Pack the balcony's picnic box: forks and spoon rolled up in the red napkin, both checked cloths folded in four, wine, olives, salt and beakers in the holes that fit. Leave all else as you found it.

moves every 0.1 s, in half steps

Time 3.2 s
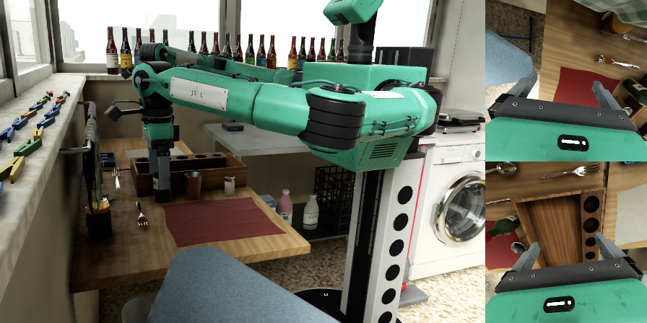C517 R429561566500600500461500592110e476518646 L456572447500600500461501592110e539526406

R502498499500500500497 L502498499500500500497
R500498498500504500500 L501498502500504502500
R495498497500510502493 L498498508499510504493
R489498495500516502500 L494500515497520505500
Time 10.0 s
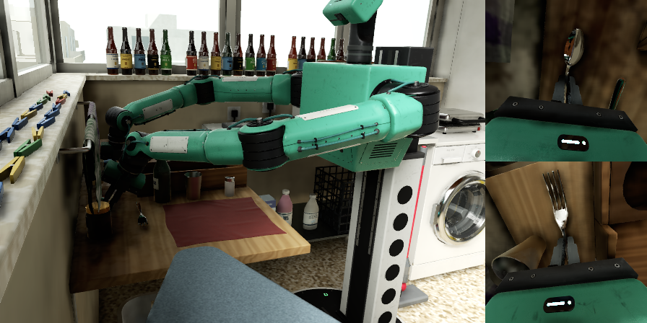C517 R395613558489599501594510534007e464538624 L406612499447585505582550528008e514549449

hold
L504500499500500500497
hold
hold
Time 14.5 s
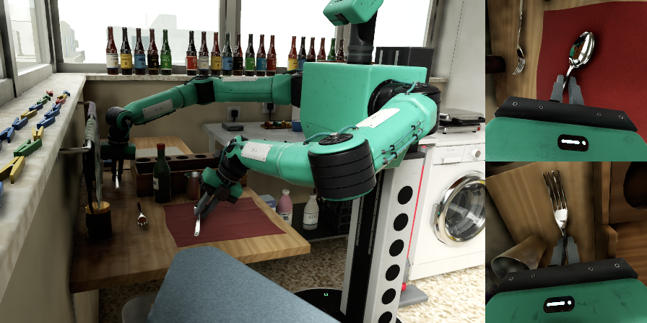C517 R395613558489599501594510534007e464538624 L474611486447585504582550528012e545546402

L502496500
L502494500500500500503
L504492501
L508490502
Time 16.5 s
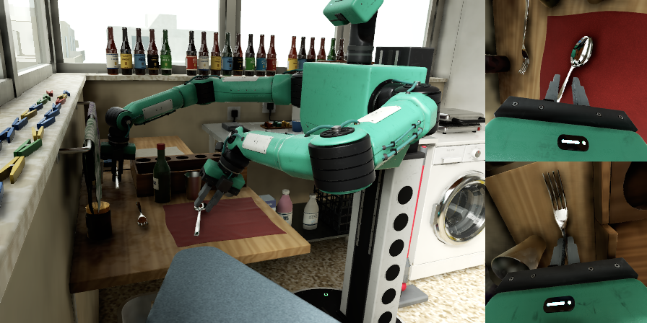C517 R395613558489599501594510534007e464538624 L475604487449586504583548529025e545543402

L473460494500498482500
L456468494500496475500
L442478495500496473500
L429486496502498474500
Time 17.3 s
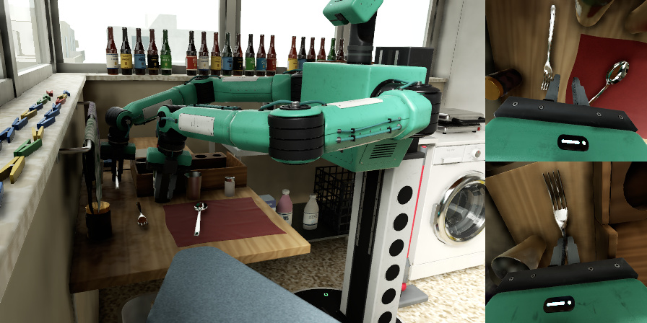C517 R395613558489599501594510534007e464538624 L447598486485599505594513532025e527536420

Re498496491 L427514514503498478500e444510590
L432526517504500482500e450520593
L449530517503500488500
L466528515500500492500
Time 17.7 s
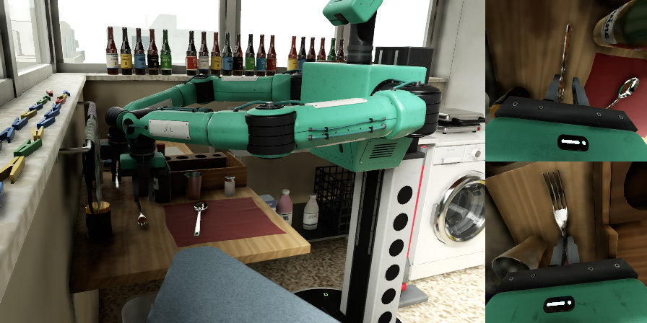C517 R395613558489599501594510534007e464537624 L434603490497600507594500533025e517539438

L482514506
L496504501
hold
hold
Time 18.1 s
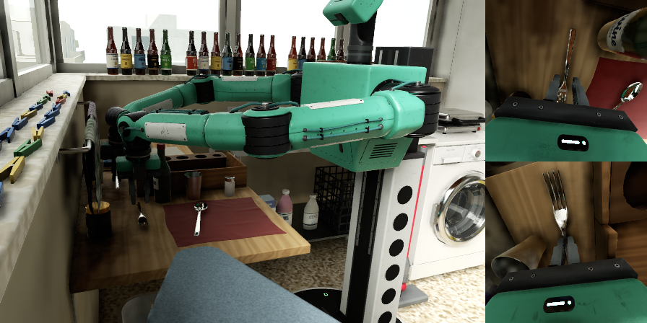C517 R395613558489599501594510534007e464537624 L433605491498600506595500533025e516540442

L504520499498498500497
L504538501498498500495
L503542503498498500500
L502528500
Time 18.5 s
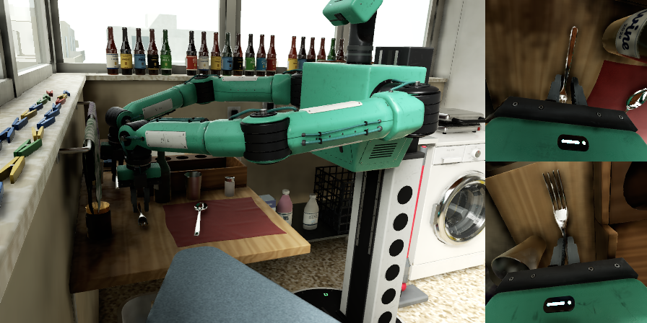C517 R395613558489599501594510534007e464537624 L433612491498600505594500534020e515543444

hold
L504502501
hold
L502498500500500500496
L502498499
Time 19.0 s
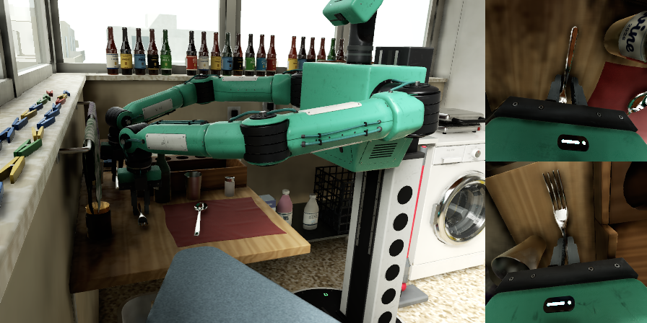C517 R395613558489599501594510534007e464537624 L433613491498600505594500534017e515544444

L504498499500500500496
hold
L502498499500500500497
hold
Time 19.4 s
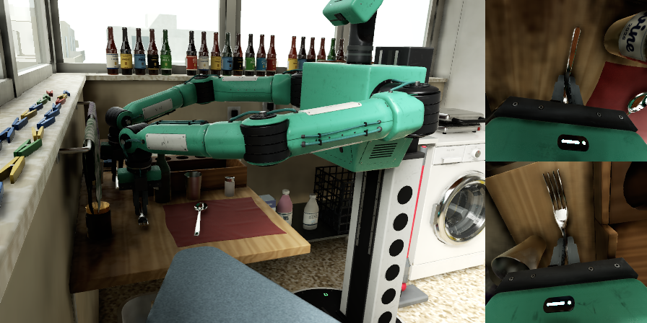C517 R395613558489599501594510534007e464537624 L433613491499600505594500534009e515544444

L502498500500500500497
hold
hold
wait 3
L507484496
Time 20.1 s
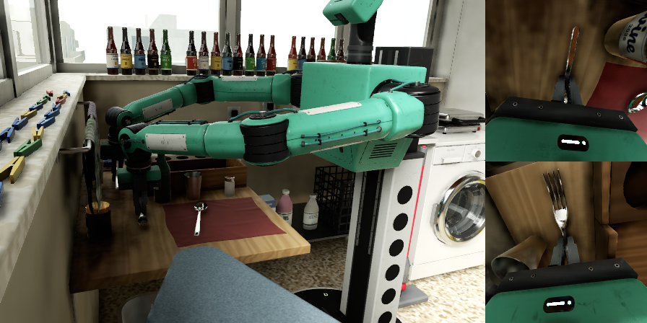C517 R395613558489599501594510534007e464537624 L433613491499600505594500534007e515544445

L511472488
L521464478
L535466465e520480451
L561472450e534480424
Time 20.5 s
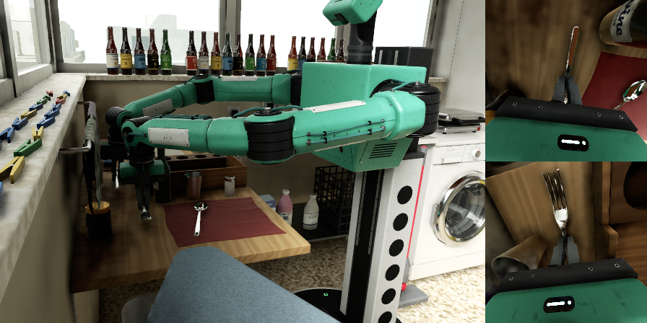C517 R395613558489599501594510534007e464537624 L437607487499600505594500534007e518541437

L581482443500502500500e548486408
L586494456
L575502478500502500500
L562518500
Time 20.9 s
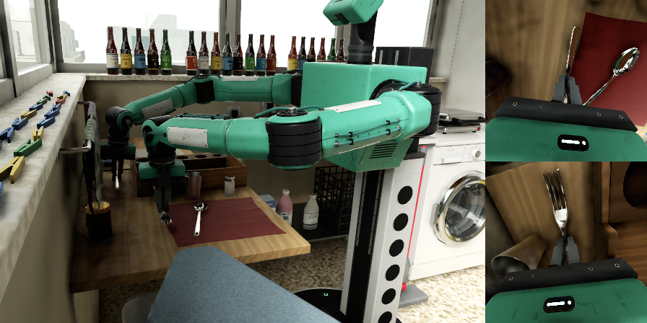C517 R395613558489599501594510534007e464537624 L452606479498600505594500533007e527539420

L553530510
L544530512
L537520509
L533510510
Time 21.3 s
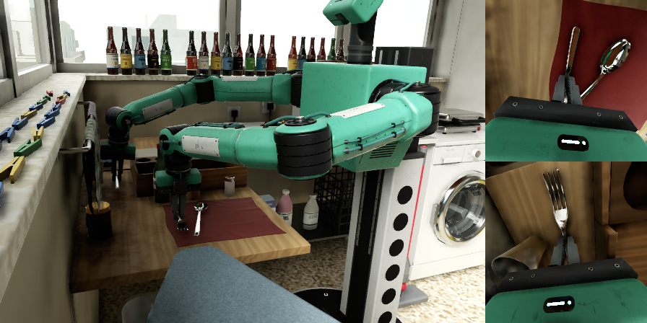C517 R395613558489599501594510534007e464537624 L462611481498600505594500533007e531542416

L531504509
L531500509e506498493
L531498509e506498493
L531498509e506498493
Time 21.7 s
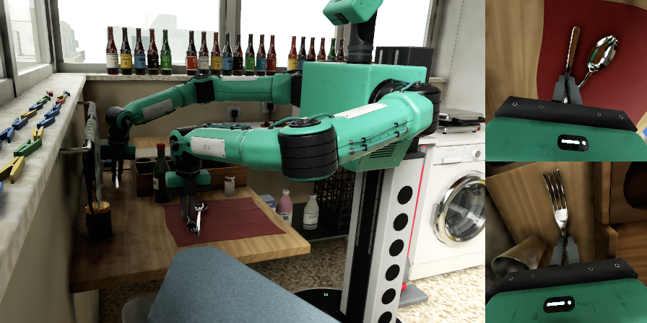C517 R395613558489599501594510534007e464537624 L467612483498600505594500533007e533542414

L531498509
L527498508
L525498506
L521498505
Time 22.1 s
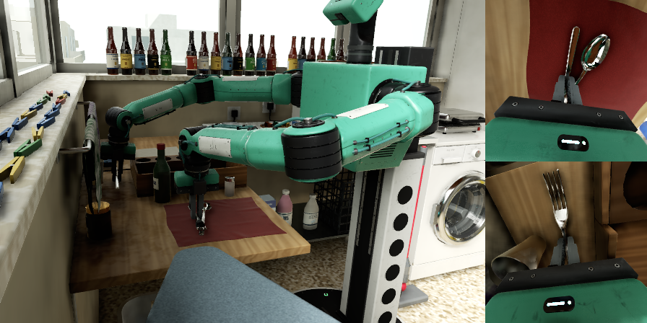C517 R395613558489599501594510534007e464537624 L473612485498600505594500533007e534542413

L516498504
L510498502
hold
hold
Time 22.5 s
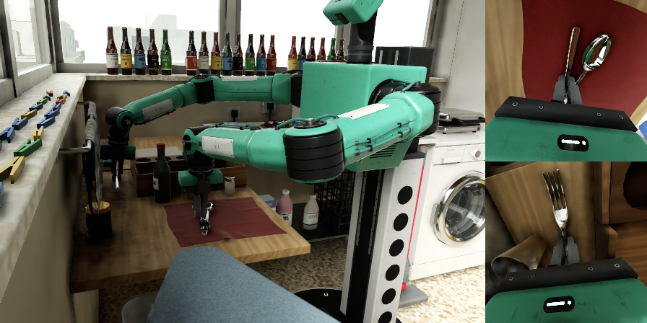C517 R395613558489599501594510534007e464537624 L475612486499600505594500533007e535542412

hold
L502500500
L502502500500500500506
hold
L502500499
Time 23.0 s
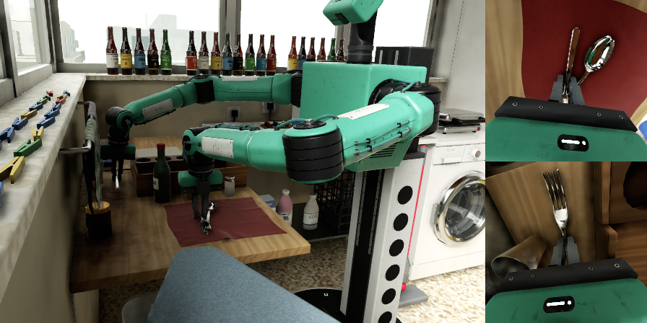C517 R395613558489599501594510534007e464537624 L475612486499600505594500533013e534542412

hold
hold
hold
L500494498
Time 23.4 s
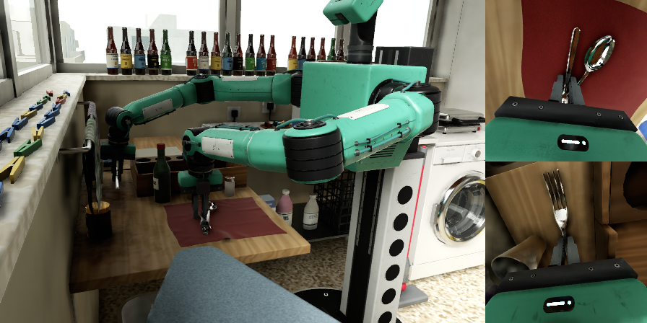C517 R395613558489599501594510534007e464537624 L475612486499600505594500533013e534542412

L500484500
L501476502500500500513
L505474505
L506476510500500500530
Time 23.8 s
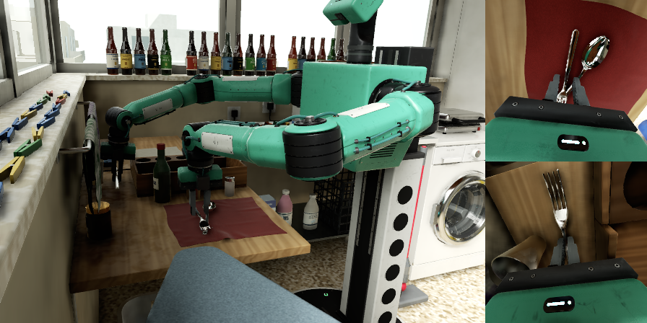C517 R395613558489599501594510534007e464537624 L475609486499600505594500533026e534541412

L509484512
L513494515
L512504511
L508512508
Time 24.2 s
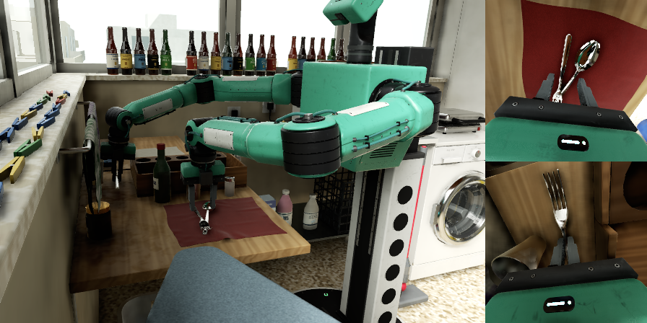C517 R395613558489599501594510534007e464537624 L476607489499600505594500533046e533540413

L505518503
L504520499
L502518499
L502512499
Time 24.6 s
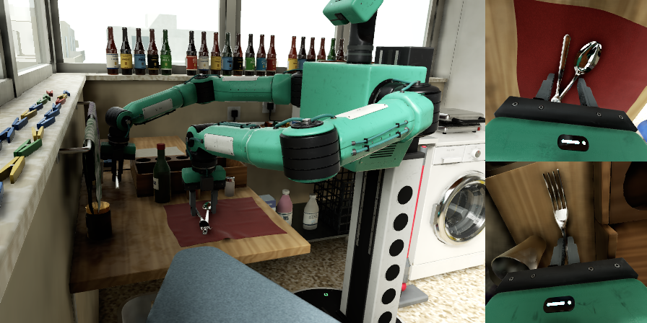C517 R395613558489599501594510534007e464537624 L477611490499600505594499533046e533543413

hold
L502500499
hold
hold
L502498499500500502497
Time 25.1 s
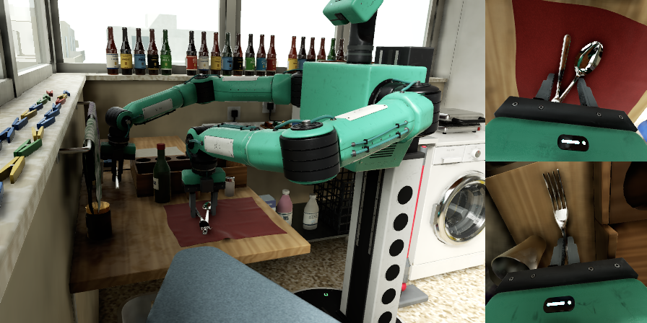C517 R395613558489599501594510534007e464537624 L477612490499600505594500533045e533543414

hold
L502498500500500500497
hold
hold
hold
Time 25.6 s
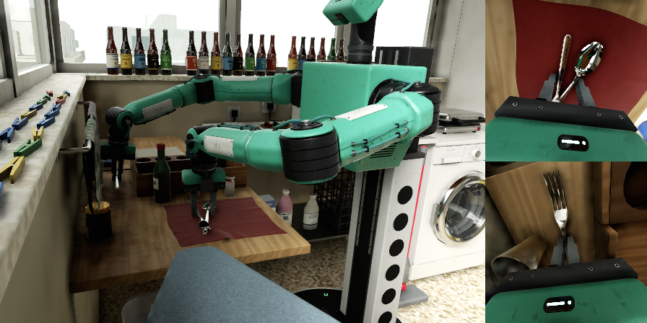C517 R395613558489599501594510534007e464537624 L477612490499600505594500533040e533543414

L502500499500500500497
hold
L502498499500500500497
hold
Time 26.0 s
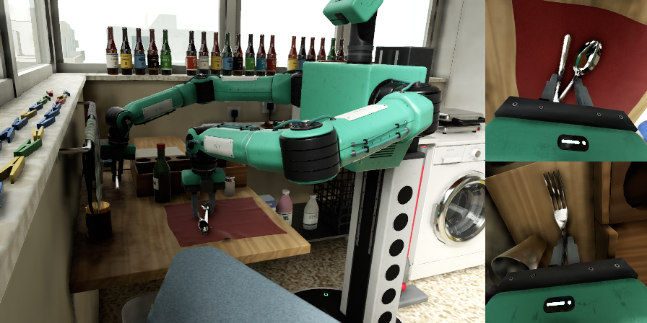C517 R395613558489599501594510534007e464537624 L477612490499600505594500533034e533543414

L502498499502500500497
Le498494501
L502498499500500500497
hold
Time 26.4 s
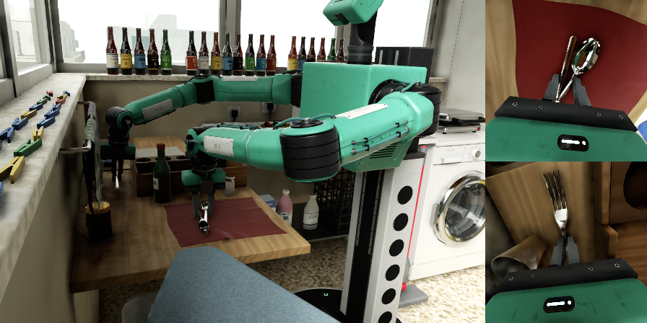C517 R395613558489599501594510534007e464537624 L477612489499600505595499533028e533542413

L500498498500500502497
hold
L502498499500500500497
hold
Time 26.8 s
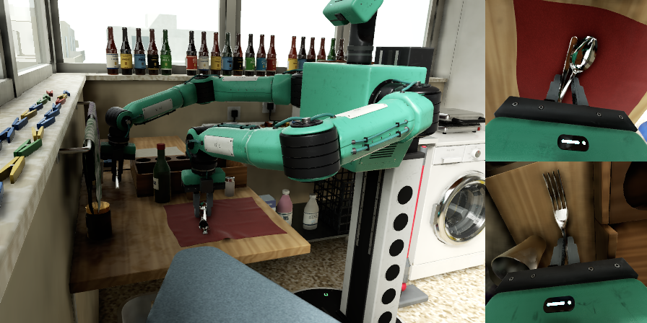C517 R395613558489599501594510534007e464537624 L476612489498600505595500533022e533542413

hold
hold
L500498498500500500497
hold
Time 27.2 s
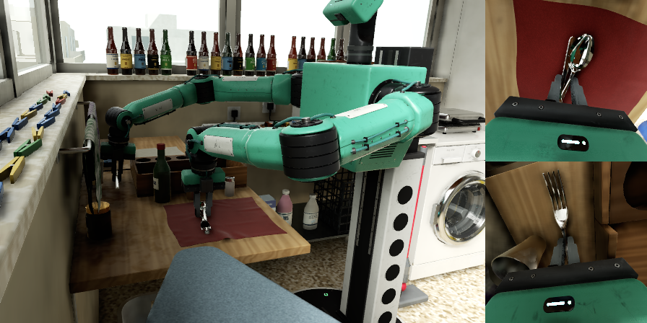C517 R395613558489599501594510534007e464537624 L476612489499600505595500533019e533542414

L502500500500500500497
hold
L502498499500500502497
L502498499
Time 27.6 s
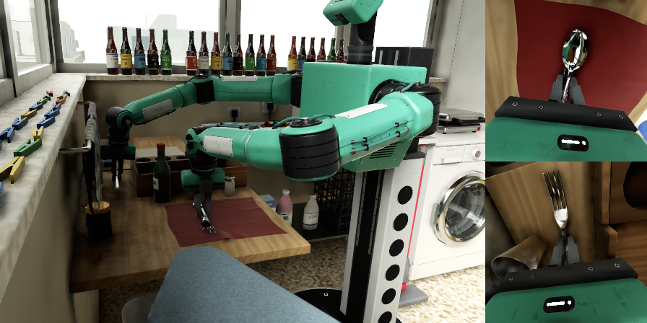C517 R395613558489599501594510534007e464537624 L476612489498600505595500533014e533542414

L502498499
hold
hold
hold
R504490499 L502498499500500500508
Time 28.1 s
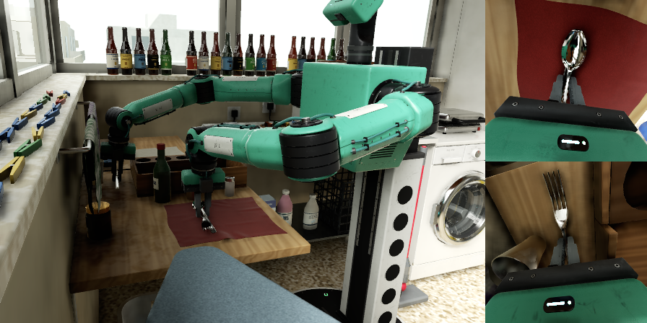C517 R395613558489599501594510534007e464537624 L476612489498600505595500533014e533542414

R504480499 L502498499500500500516
R506468499 L502496500
R508456500 L502492500500500500504
R510442500 L502484499
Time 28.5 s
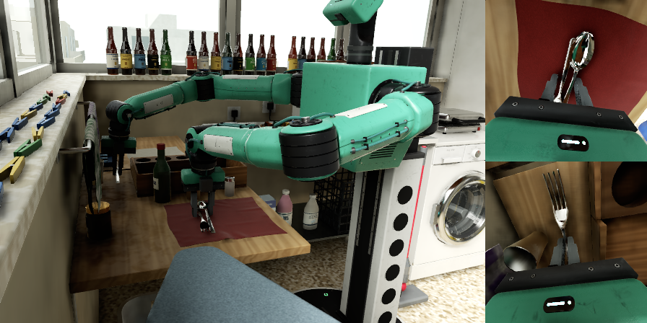C517 R396606558489599501594510534007e464535625 L476612489498600505595500533034e533542414

R514432503 L503474497
R518434504 L504462491
R523440505 L504454482
R539444507 L506450466
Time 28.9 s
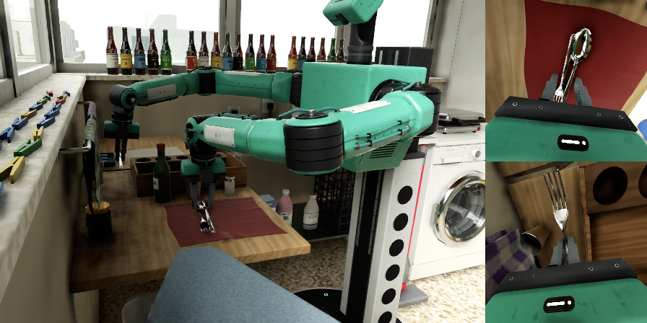C517 R399594560489599501594510534007e466529629 L476604487498600505595500533034e534538412

R557446511 L505450450500500500503
R577458512 L507460436
R593470513502500500500e525484551 L509472426
R604480514e527488551 L509482418
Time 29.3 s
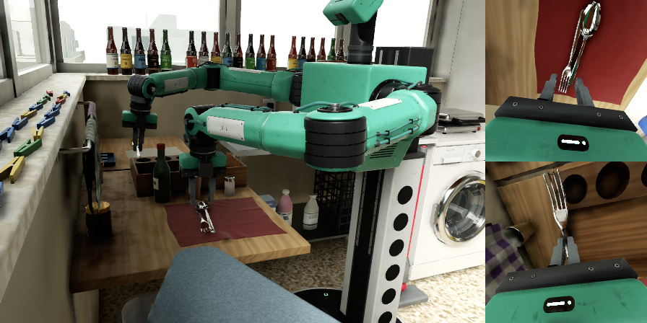C517 R416586562488599502594511534007e471525639 L477596473498600505595500533037e541534404

R610484511e529492552 L510484412
R608488503500500500500e524494538 L510488414
R600492492 L510492422
R585496481499500498500 L510496432e537494474
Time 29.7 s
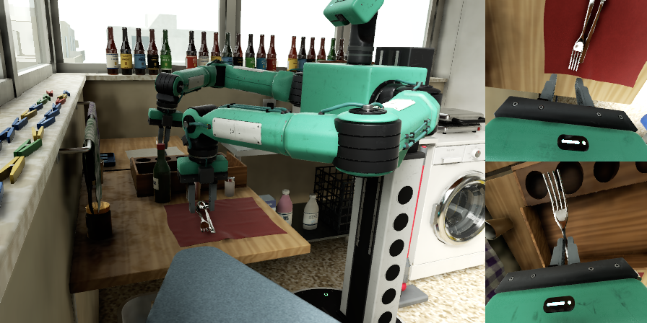C517 R437584562488599501594511534007e476524649 L479595456498600505594500533037e552534396

R571498467499502496500 L510496441
R567500450499502496500 L510498447
R566500435497502495500 L510498449
R567498423495502495500 L511500453
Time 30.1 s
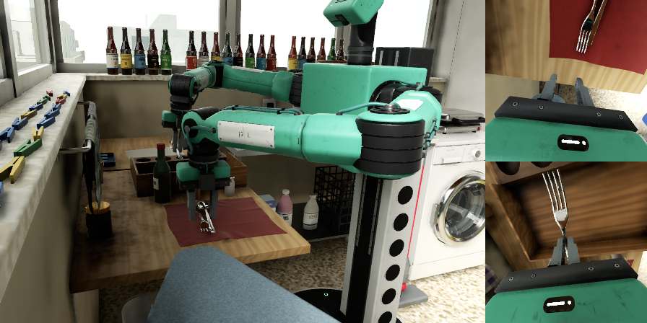C517 R451584552491600500594509532007e474524644 L481594445499600505594500533037e559532392

R567498415495504495500 L510498457
R564498410497504495500e463490422 L509498463
R559498407497502495500 L507498471
R553498405497502495500 L504498482
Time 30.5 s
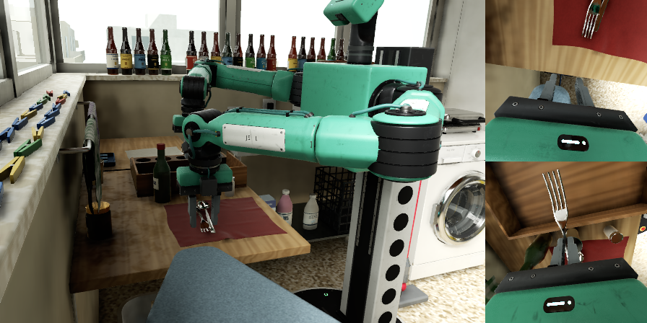C517 R463584533494600498595506530007e466522629 L482594438499600505594500533037e563532389

R546500406497502495500 L504498491
R541504405
R539510404e479504395 L502498500
R538516400e485504390
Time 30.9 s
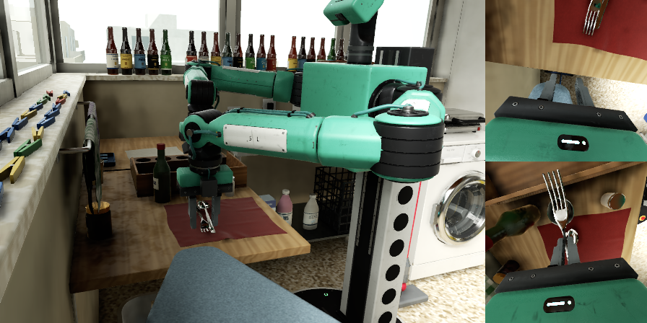C517 R471586513496600498596505529007e461523608 L482594437499600505594500533037e564532389

R533522401e491510389
R530528406e496518394
R526530416e501522406
R520532431e505518427
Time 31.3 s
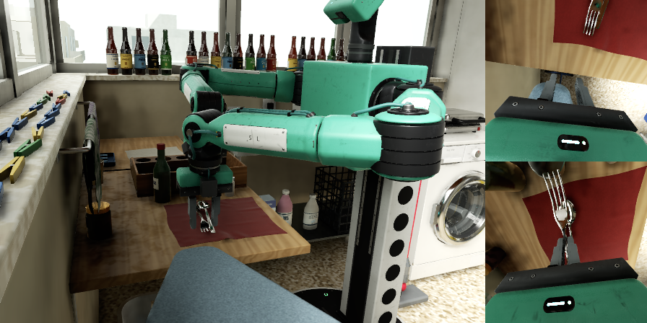C517 R477592493496600498596505529007e460525587 L482595437499600505594500533037e564532389

R515534446e505524442 Le496504501
R508534459e505526452
R507542469e503528462 Le496496501
R505542481
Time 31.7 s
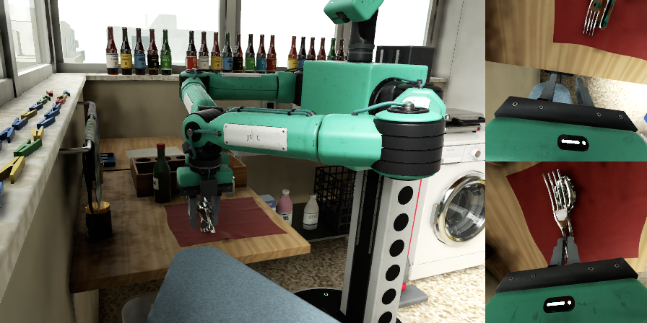C517 R479601485496600498596505529007e461530576 L482595437498600505594500533037e564531389

R501530488
R499512496
R501504502
hold
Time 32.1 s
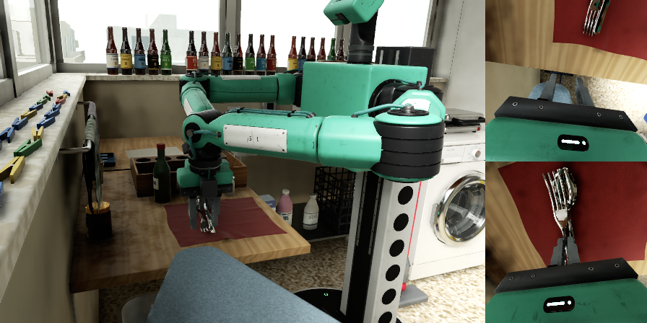C517 R479604483496600497596505529007e461533574 L482594437499600505594500533037e564532389

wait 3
R499498504 L501498504
R499498506
hold
hold
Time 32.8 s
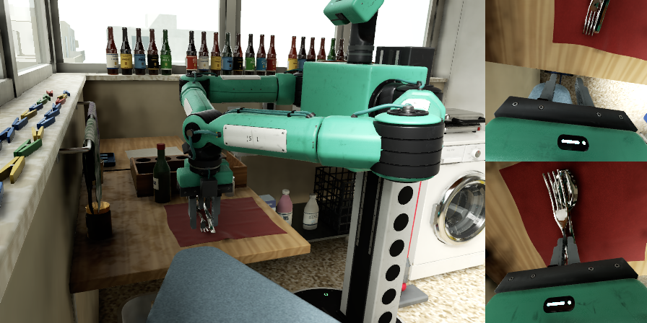C517 R479604484496600497596505529007e461533575 L482594437499600505594500533037e564532389

hold
R503506503502502500500
R507516504504504501500
R507522504502504500500
R507520504500504500500
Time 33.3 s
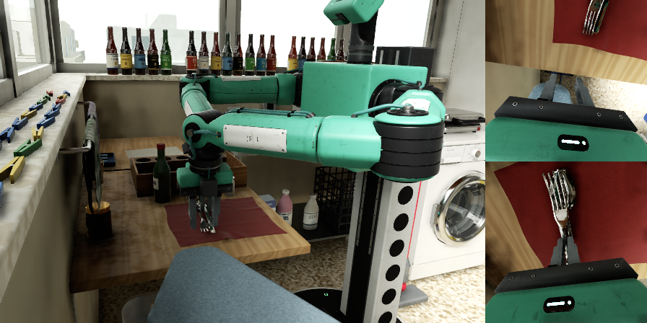C517 R479607484495600499596505527007e461534574 L482594437499600505594500533037e564532389

R505516505
R503512503
R501506502
hold
